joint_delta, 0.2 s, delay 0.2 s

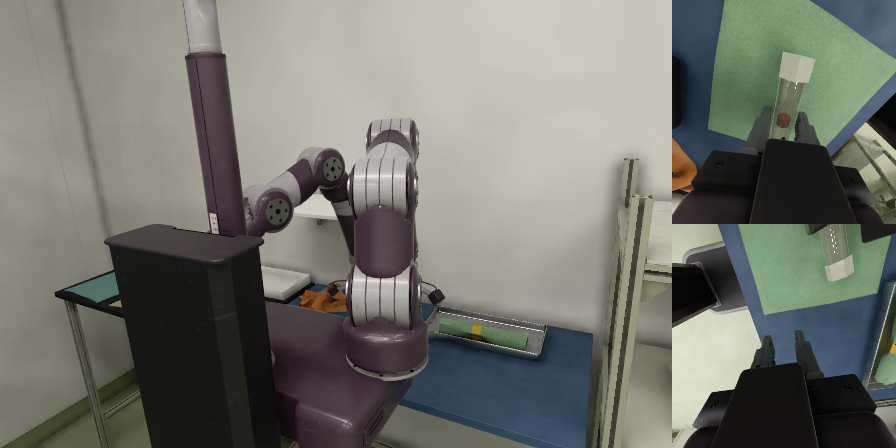R joints -18 11 49 100 0 19 -71, 358 -93 929, 1 0 -100, 100 -1 1, 31. L joints -21 59 -5 107 0 18 -55, 438 45 865, 0 0 -100, -97 -24 0, 36. Torso joints 767. Base. Camera -503 -461 1480, 82 51 -27, 51 -86 -6

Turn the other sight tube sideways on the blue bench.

R500500500500501500499500 L485523503472507500391497 B500500500
